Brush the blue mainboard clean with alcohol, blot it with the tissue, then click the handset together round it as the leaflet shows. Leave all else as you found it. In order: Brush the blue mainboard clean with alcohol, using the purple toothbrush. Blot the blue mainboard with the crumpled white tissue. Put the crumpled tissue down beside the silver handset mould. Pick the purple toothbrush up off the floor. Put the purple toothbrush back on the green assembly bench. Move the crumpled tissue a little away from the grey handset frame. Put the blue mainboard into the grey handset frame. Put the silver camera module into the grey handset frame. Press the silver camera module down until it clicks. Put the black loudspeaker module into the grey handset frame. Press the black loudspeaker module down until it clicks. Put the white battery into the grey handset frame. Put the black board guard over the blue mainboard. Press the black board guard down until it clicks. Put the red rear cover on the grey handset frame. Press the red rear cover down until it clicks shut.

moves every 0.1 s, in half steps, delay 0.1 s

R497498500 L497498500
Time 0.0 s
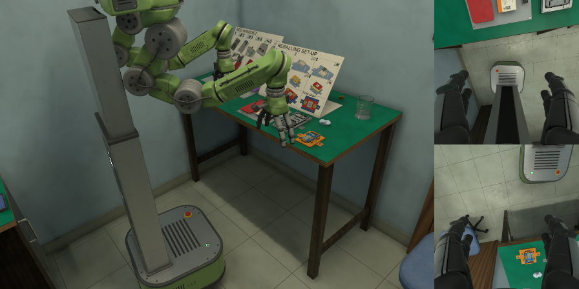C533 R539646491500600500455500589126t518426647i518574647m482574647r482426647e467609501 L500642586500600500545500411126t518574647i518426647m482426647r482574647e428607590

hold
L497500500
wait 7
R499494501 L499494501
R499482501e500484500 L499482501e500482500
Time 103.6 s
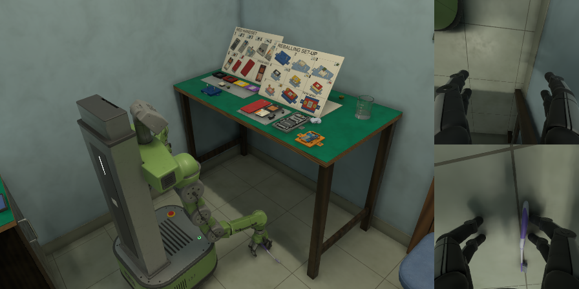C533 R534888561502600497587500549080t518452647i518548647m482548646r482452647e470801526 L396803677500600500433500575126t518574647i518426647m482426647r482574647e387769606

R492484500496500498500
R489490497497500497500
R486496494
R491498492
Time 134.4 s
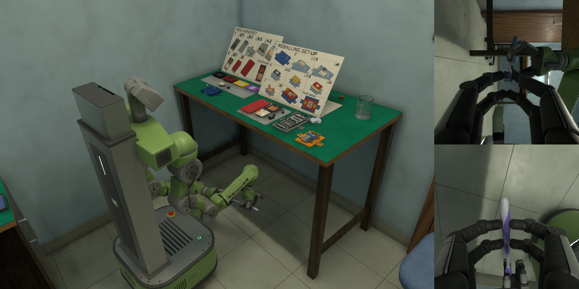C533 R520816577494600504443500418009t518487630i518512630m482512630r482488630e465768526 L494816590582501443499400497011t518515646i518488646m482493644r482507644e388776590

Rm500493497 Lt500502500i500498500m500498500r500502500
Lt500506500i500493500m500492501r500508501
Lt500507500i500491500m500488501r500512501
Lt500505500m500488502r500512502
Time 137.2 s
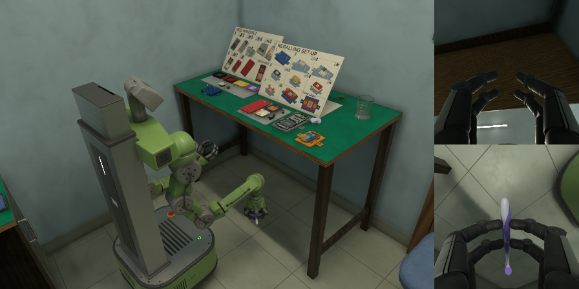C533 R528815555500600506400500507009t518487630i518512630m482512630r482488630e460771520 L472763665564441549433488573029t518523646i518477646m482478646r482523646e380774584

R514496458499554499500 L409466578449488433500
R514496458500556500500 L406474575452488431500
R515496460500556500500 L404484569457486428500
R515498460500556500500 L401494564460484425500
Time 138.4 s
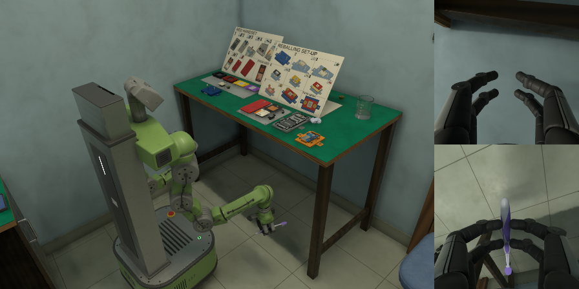C533 R538813529505600501472500596009t518487630i518512630m482512630r482488630e461773517 L408767698457479588511595528029t518523646i518477646m482478646r482523646e383772586

R514496458500554500500 L428560489492464424500
R514496458500554500500 L437562481493462426500
R514496458500556500500t500505498i500491494m500495498r500510493 L450562474493460426500
R515496460500554500500 L462562469496458426500
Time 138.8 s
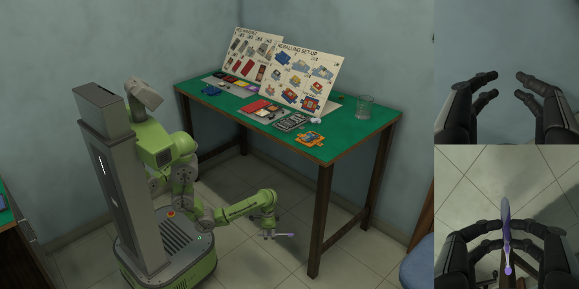C533 R540813520505600500512500599009t518487630i518512630m482512630r482488630e464773516 L393780695434513574552580531029t518523646i518477646m482478646r482523646e385771589

R513496464499548499500 L474560464497454430500
R510498469499542499500 L485556459497452433500
R507496478499530499500 L497550457497448433500
R504498486500518500500 L505544458498446435500
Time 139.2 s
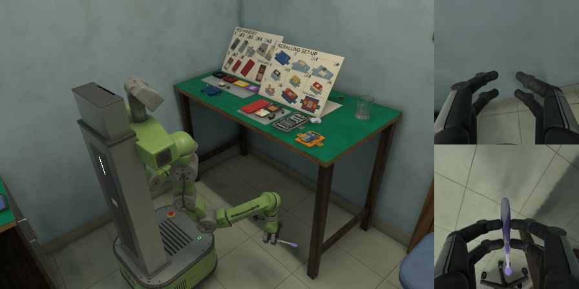C533 R543812513505600498544500590009t518488630i518512630m482512630r482488630e466773515 L388794686429549551571549551029t518523646i518477646m482478646r482523646e387770592

R502498493500508500500 L515534460499444439500
R500498497500504500500 L519522461500440443500
L519504467503436449500
L517490474505432455500
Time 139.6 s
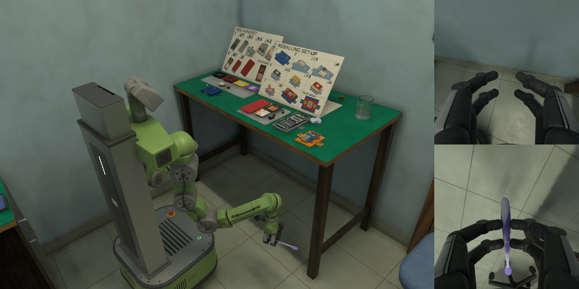C533 R544812511505600497550500587009t518488630i518512630m482512630r482488630e467773514 L392801677442578524558519579029t518523646i518477646m482478646r482523646e390769596

Re500502500 L515478481509430459500e506458527
Re500504500 L513470488509428462500e502442523
L514462495509426465500
L515456502510426467500
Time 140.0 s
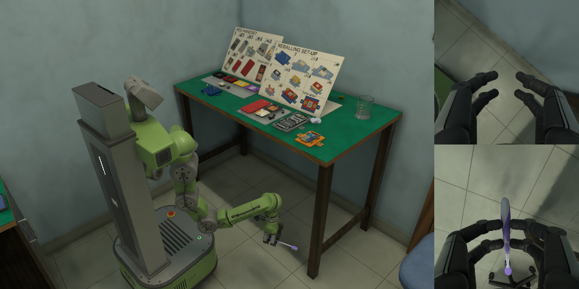C533 R544812511505600497550500587009t518488630i518512630m482512630r482488630e467773514 L395798673457590506521503598029t518523646i518477646m482478646r482523646e391761602

L512450508512426465500
R500498500 L506444510512426465500
L496440514510430467500
L489440515510436469500
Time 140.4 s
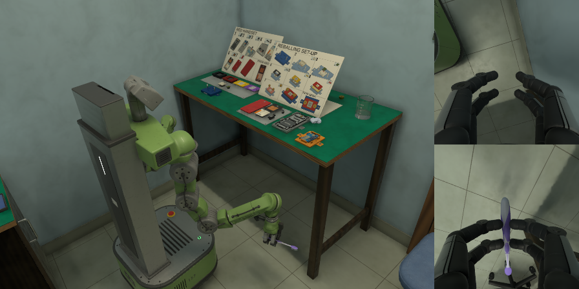C533 R544812511505600497550500587009t518488630i518512630m482512630r482488630e468773515 L399786674484599497461497592029t518523646i518477646m482478646r482523646e390749605

L484450512508450476500
L484466506507466483500
L491482502503484492500
hold
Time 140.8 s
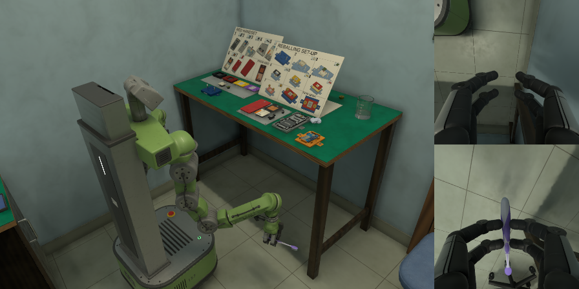C533 R544812511505600497550500587009t518488630i518512630m482512630r482488630e468773515 L397778676499600499435500576029t518523646i518477646m482478646r482523646e387743606

L499498501500500500500
hold
hold
R500496500 L499496499
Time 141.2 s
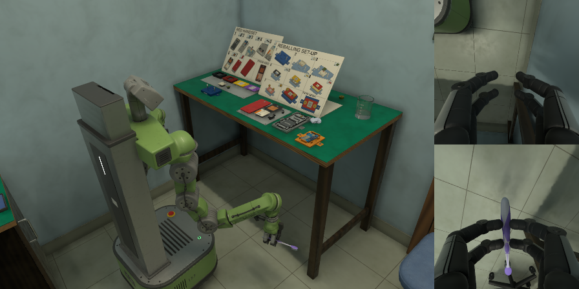C533 R544812511505600497550500587009t518488630i518512630m482512630r482488630e468773514 L396777677501600500433501575029t518523646i518477646m482478646r482523646e387742606

R500490500 L499490499
R500482500e500480500 L499484499e500484500
R500476500 L500476500e500476500
R497470500e497464500 L500470500e500468500
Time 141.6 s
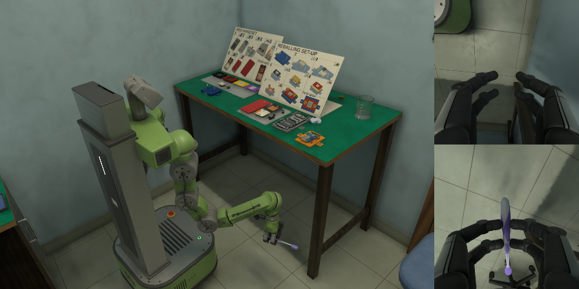C533 R544810511505600497550500587009t518488630i518512630m482512630r482488630e468772515 L396775677501600500433501575029t518523646i518477646m482478646r482523646e387740606

R497466500t500504498i500490493m500495499r500510492e500464500 L499466499e500466500
R499456499e503458500 L499458499e500458500
R499450499e500450500 L500450500e500452500
R499446499e500446500 L500446500e500446500
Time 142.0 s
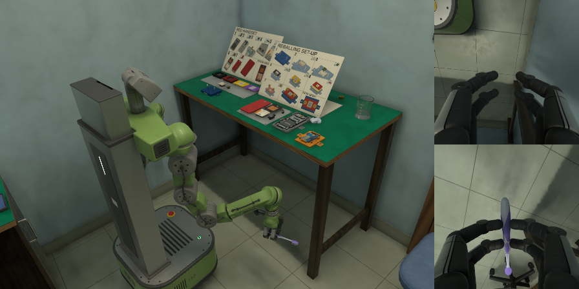C533 R544801511505600497550500587009t518488630i518512630m482512630r482488630e468764515 L396766677501600500433501575029t518523646i518477646m482478646r482523646e387733606

R500442500e503446500 L499442499e500442500
R500438500e506448500 L499440499e500442500
R500444500e503450500 L499444499e500446500
R500452500e500452500 L500452500e500452500
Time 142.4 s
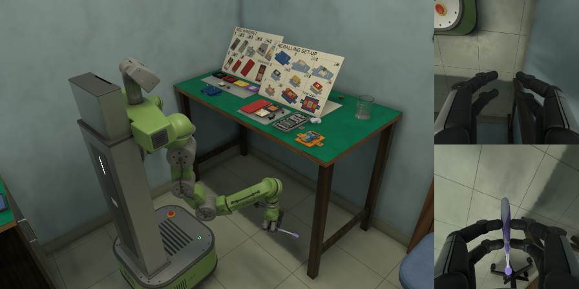C533 R544789511505600497550500587009t518488630i518512630m482512630r482488630e468753515 L397754677501600500433500575029t518523646i518477646m482478646r482523646e387721606

R499452499e500452500 L500452500e500454500
R499452499e500452500 L499452499e500454500
R500452500e500452500 L497452500e500454500
R500452500e500454500 L499454499e500454500
